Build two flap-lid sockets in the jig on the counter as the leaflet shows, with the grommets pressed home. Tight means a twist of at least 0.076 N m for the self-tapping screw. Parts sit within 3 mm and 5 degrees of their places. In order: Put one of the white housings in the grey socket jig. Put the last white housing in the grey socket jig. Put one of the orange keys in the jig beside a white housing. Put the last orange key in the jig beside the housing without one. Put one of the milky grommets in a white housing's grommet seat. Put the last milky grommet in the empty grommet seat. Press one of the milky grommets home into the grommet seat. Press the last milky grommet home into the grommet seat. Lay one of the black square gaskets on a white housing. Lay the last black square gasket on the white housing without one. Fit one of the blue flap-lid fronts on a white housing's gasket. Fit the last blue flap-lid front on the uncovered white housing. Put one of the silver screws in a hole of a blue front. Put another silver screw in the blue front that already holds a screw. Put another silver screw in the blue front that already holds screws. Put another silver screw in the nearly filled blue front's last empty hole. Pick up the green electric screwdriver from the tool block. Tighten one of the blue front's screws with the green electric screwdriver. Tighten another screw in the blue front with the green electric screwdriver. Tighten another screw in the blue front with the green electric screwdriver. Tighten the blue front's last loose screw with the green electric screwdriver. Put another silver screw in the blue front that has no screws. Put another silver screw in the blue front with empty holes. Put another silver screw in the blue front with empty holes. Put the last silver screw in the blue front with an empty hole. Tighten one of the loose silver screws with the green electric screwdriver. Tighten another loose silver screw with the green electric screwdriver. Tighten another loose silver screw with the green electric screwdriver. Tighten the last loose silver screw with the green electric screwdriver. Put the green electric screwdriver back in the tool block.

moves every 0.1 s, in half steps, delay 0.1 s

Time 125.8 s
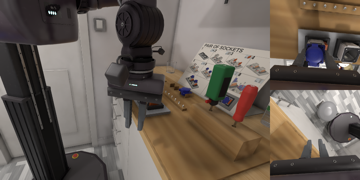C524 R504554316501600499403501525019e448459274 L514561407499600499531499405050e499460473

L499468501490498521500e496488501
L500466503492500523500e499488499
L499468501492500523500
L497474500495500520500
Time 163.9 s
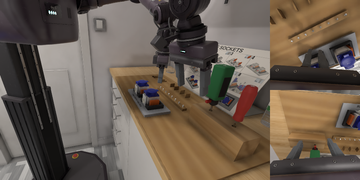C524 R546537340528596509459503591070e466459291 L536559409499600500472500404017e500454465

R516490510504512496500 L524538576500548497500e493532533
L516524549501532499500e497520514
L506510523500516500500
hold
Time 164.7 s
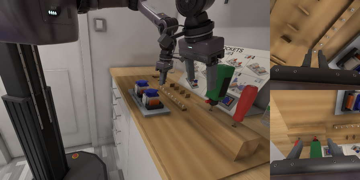C524 R552535344532594510470500595070e469460294 L543569427500600500438500421017e498461474

R496498499 L497498497
R496498496 L496498496
R496498496
hold
hold
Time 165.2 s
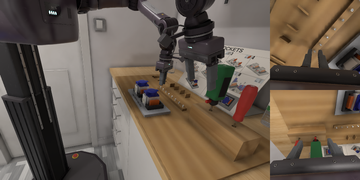C524 R551535343532594510470501595070e468460294 L542569426500600500438500421017e498461474

L497508500
L497518500
L497518500501500499500
L500514500
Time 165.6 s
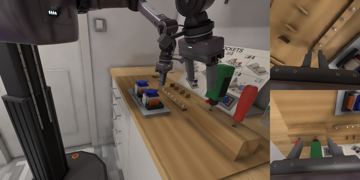C524 R551535343533594510470501595070e468460294 L542571426500600500438500421017e499463474

L499508499
hold
hold
L497498500500500500483
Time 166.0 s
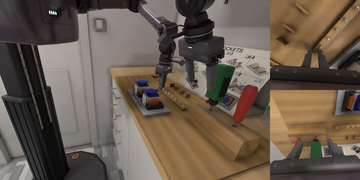C524 R551535343533594510470501595070e468460294 L543573426500600500438500421017e499464473

hold
hold
hold
hold
hold
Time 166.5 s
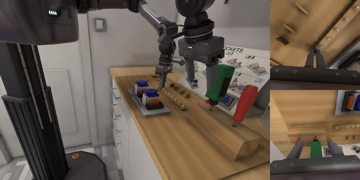C524 R551535343532594510470501595070e468460294 L543573426500600500438500421006e499464473

hold
hold
L497480500
L496462499
L489452489
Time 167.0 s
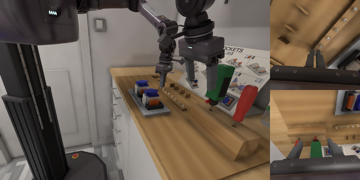C524 R552535343532594510470500595070e468460294 L543570426500600500438500421006e499463473

L477450478501500501500
L457446453504500504500
L438446429504498507500
L430446420504498507500
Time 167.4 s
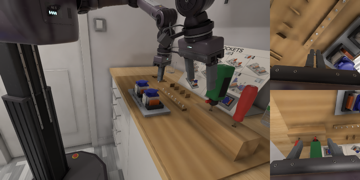C524 R551535344533594510470501595070e468460294 L537561420499600501438500421006e498458473

L430450423504500507500
L445464441504500504500
L463482464503500503500e507488467
L481500485
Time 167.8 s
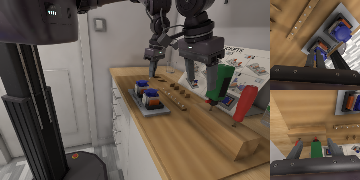C524 R551535343533594510470500595070e468460294 L523550404495600505439501421006e500454465

L493510496
hold
L497502503
hold
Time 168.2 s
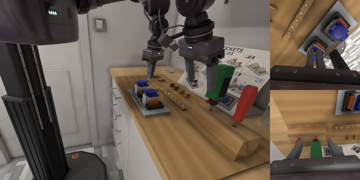C524 R552535343532594510470500595070e468460294 L521551403494600505439501421006e500453463

hold
L497508500499498499500
L496518501497498497500
L496522501497498497500
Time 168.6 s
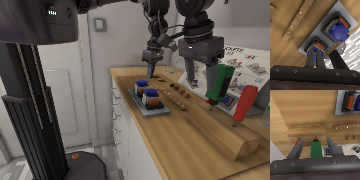C524 R551535343533594510470500595070e468460294 L521553403495600504439500420006e500454463

L499520501
L499516501
L497510500
L497506500
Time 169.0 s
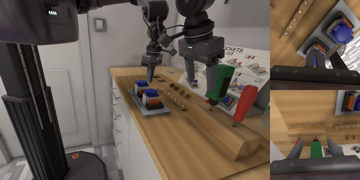C524 R551535343533594510470500595070e468460294 L521557403496600503440500420006e501457464

L497506500
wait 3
L497498500500500500511
hold
hold
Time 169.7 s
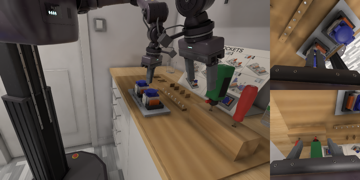C524 R551535343533594510470500595070e468460294 L521558403496600503440500420006e501457464

hold
hold
hold
hold
